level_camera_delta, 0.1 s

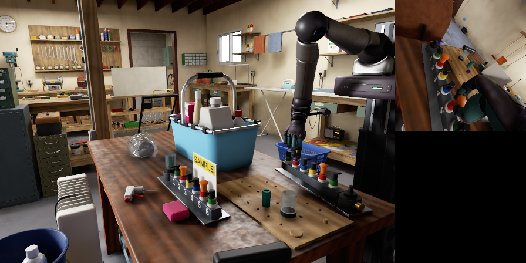R 393 340 1021, -6 100 -6, -48 -8 -87, 11, tips 14 31 124, 23 56 125, 6 58 125, -10 43 56, -22 41 51. Base. Camera 435, -1 22 97, 100 3 0

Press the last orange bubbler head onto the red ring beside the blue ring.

R500503499500500500489t503527489i498488495m499486493r500500500l501500500 B500500500
